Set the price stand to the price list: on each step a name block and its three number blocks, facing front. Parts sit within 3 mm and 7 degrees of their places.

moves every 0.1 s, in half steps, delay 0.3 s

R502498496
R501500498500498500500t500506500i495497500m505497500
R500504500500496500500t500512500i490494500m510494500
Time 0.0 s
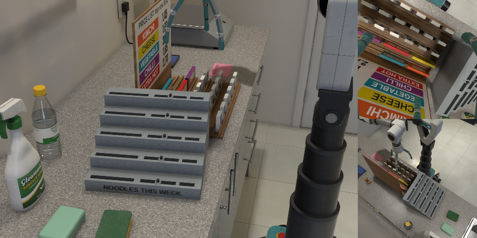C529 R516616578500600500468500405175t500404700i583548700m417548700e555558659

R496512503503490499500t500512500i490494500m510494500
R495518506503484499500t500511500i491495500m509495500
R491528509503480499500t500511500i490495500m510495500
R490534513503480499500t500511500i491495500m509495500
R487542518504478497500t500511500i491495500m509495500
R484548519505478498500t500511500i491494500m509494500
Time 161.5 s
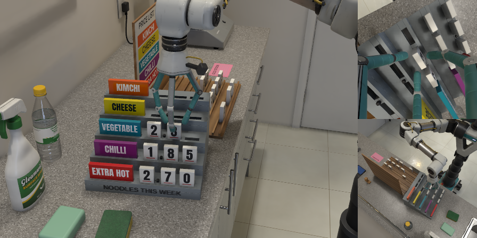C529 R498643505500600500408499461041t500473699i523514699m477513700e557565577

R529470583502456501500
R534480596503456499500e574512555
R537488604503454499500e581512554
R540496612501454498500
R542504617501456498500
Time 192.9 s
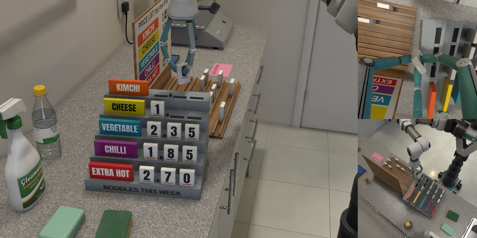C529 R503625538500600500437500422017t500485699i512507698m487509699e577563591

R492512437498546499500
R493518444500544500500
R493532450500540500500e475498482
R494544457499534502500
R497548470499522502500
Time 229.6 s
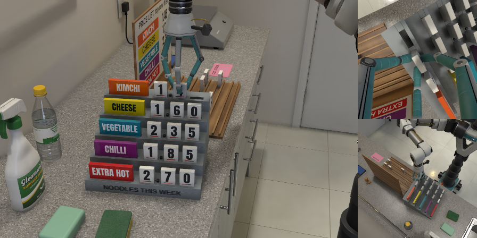C529 R502634530500600492408497462017t500485700i512506701m487507699e575566591

Rt500491499i509505499m490505499
Rt500494500i506504499m495503500
Rt500497501i503502500m499501501
Rt500500501i501501500m501500501
Rt500502500
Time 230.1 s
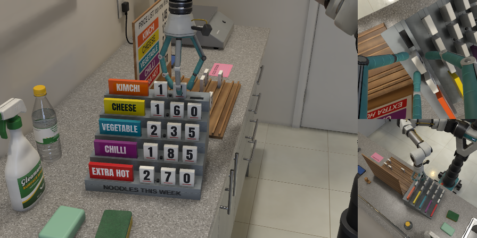C529 R502634530500600492408497462041t500473699i522512700m476513698e575566591

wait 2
R501478498
R503458499
R505442509502490501500
R509440522502480501500
R516450536502470501500e528486511
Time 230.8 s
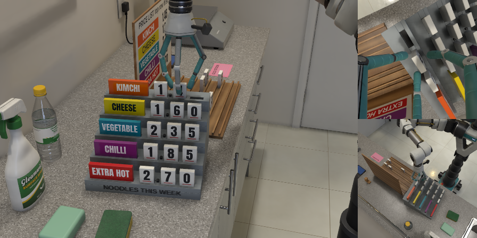C529 R502631531500600492408497462041t500473699i524513700m477513699e576565590

R521466550502464501500
R526480561502460501500
R529490569502458501500
R533500580504456502500
R536508588504456502500
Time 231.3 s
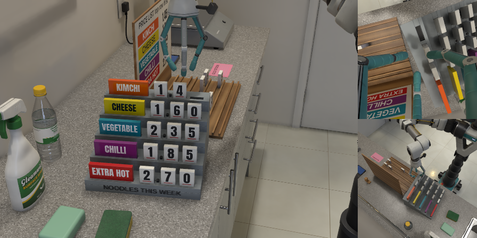C529 R506622541500600493420496440041t500473699i524513700m477513699e581563593

R540514598504456502500
R542520604504458502500e570530529
R543528609504458502500e576530527
R545534610504456502500e577528523
R545538610504456502500
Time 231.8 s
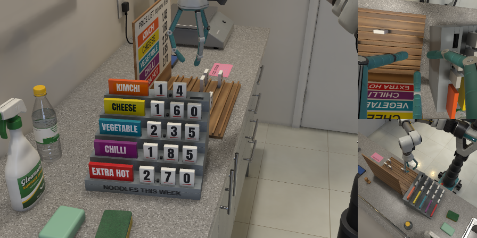C529 R513624559501600495441496419041t500473699i524513700m477513699e595569599

R544542612504458502500
R543546609504458500500
R543548609504458502500
R544550607504458502500
R544552607504458502500
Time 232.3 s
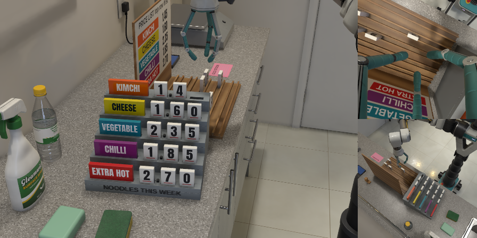C529 R523634587501600497473497404041t500473699i524513700m477513699e610576604

R542554604504456502500
R540554598504456502500
R536554592504458502500
R537554586504462502500
R532554577504468502500
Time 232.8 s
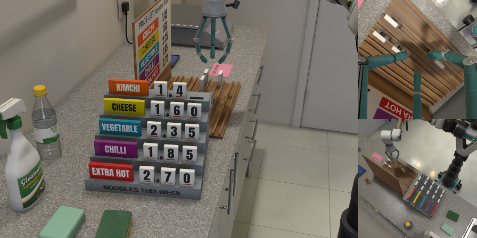C529 R531645608501600498502498400041t500473699i524513700m477513699e622582605

R528552567504474502500
R521544545502484501500
R513534524
R505518509
hold
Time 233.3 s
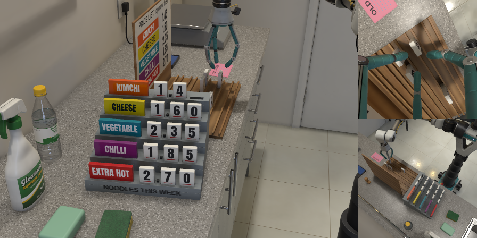C529 R538658625500600499525499403041t500473699i524513700m477513699e628585605

hold
hold
R502516496
R502534496
R502544496
R502538496
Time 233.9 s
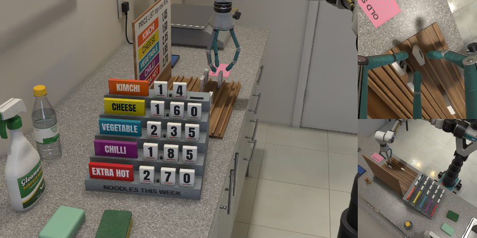C529 R538660626500600500525500403041t500473699i524513700m477513699e628585605

R502524496
hold
hold
hold
hold
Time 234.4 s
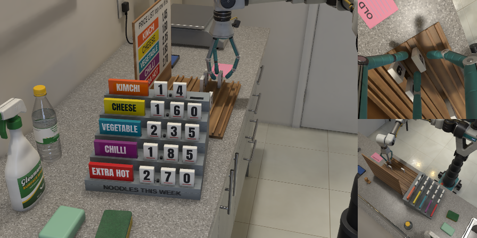C529 R538668626500600500525500403041t500473699i524513700m477513699e628586605

R501496498t500511500i488494500m510494500
hold
Ri491495500
hold
Rt500501500i497498499
Ri496497499
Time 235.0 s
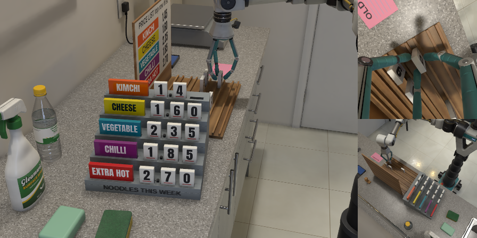C529 R538668626500600500525500403020t500483699i513508700m485508699e628586605

Rt500502500i495496498
Ri494495498m502501501
Rt500503500m503501501
Rt500503499i494495497m504502500
Rm505502499
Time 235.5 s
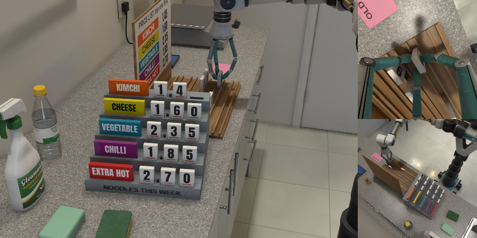C529 R538668626500600500525500403018t500484700i512507700m485507700e628586605

Rt500503498m506502499
Ri493495497m505501498
hold
R502486496
R503468495500502500500
